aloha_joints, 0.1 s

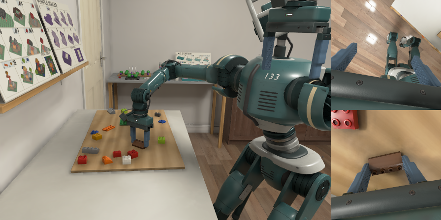R joints 87 69 -102 108 -96 76 13, 415 -340 833, 1 0 -100, 46 -89 1, 62. L joints 156 53 -113 99 134 -115 49, 325 273 1236, 0 0 -100, 0 -100 0, 110. Torso joints 348. Base. Camera 826 656 1310, -45 -84 -29, -89 46 3
[2.730, 0.917, -1.969, 1.734, 2.344, -2.002, 0.850, 1.00, 1.520, 1.206, -1.776, 1.893, -1.676, 1.334, 0.224, 0.57, 0.348, 0.000, 0.000, 0.000]

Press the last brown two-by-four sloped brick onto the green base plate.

[2.731, 0.917, -1.968, 1.735, 2.344, -2.002, 0.851, 1.00, 1.529, 1.229, -1.769, 1.900, -1.668, 1.349, 0.250, 0.45, 0.348, 0.000, 0.000, 0.000]
